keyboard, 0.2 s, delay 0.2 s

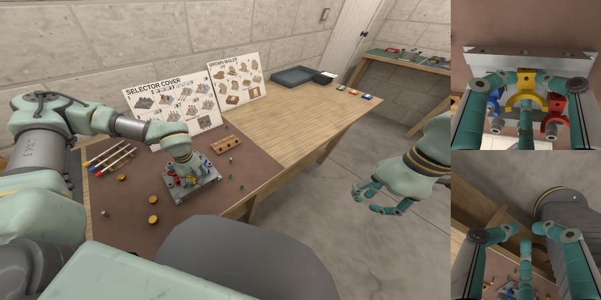R 380 382 180, 0 100 0, -69 0 -73, 23, tips 0 -20 147, 16 10 146, -16 9 146. L -123 504 326, 6 99 10, -40 11 -91, 25, tips 0 22 146, 18 -10 146, -17 -9 146. Base. Head 15 46. Camera 1374, 0 72 69, 100 0 0

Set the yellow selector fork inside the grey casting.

L> x15
